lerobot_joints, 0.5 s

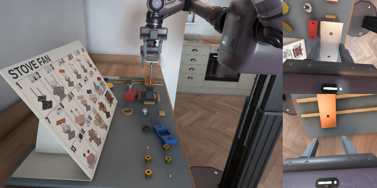R joints 125 52 -133 110 -70 14 -127, 456 -281 93, 0 0 -100, 100 -1 0, 62. L joints 131 8 -116 96 -67 39 -95, 457 -3 214, -1 0 -100, -100 2 1, 49. Torso joints 776. Base. Camera 499 789 381, 0 -91 -40, -100 -2 5
{"right_j1.pos": 124.7, "right_j2.pos": 52.5, "right_j3.pos": -132.6, "right_j4.pos": 110.0, "right_j5.pos": -69.9, "right_j6.pos": 14.3, "right_j7.pos": -127.2, "right_grip.pos": 56, "left_j1.pos": 131.3, "left_j2.pos": 8.5, "left_j3.pos": -115.9, "left_j4.pos": 95.7, "left_j5.pos": -66.9, "left_j6.pos": 38.8, "left_j7.pos": -95.1, "left_grip.pos": 44, "t1.pos": 775.6, "forward.pos": 0.0, "left.pos": 0.0, "turn_left.pos": 0.0}

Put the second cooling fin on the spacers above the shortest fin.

{"right_j1.pos": 124.7, "right_j2.pos": 52.5, "right_j3.pos": -132.6, "right_j4.pos": 110.1, "right_j5.pos": -70.0, "right_j6.pos": 14.3, "right_j7.pos": -127.2, "right_grip.pos": 56, "left_j1.pos": 130.3, "left_j2.pos": 8.5, "left_j3.pos": -116.2, "left_j4.pos": 96.1, "left_j5.pos": -66.3, "left_j6.pos": 37.5, "left_j7.pos": -94.7, "left_grip.pos": 35, "t1.pos": 775.6, "forward.pos": 0.1, "left.pos": 0.0, "turn_left.pos": 0.0}
